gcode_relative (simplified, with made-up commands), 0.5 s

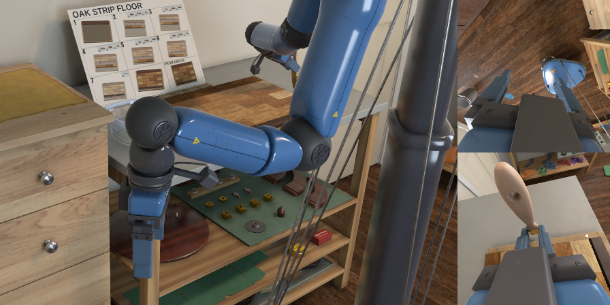R 127 -768 915, -55 -56 -61, -71 70 0, 22. L 380 457 1009, 0 0 -100, 0 -100 0, 94. Base. Camera 232 1308 1626, 4 -89 -45, -99 -7 7

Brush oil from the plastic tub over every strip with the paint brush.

T1 G91 G1 X-1.8 Y-1.4 Z0.0 A0.0 B0.0 C0.0 S0.0
